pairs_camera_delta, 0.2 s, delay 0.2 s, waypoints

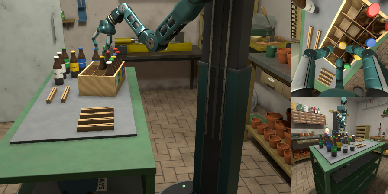R -236 -259 1616, -27 89 36, 96 26 7, 37, tips 0 -26 152, 24 14 152, -23 13 152. Base. Camera 1422, -1 -93 -36

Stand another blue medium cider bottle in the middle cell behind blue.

position x=+3 y=-3 z=+1 rotation rx=-0.4 ry=-0.4 rz=+0.9 grip=+1 thumb thumb_x=+0 thumb_y=+0 thumb_z=+0 index index_x=+0 index_y=+0 index_z=+0 middle middle_x=+0 middle_y=+0 middle_z=+0 | base forward=-91 left=-7 turn_left=+8.6
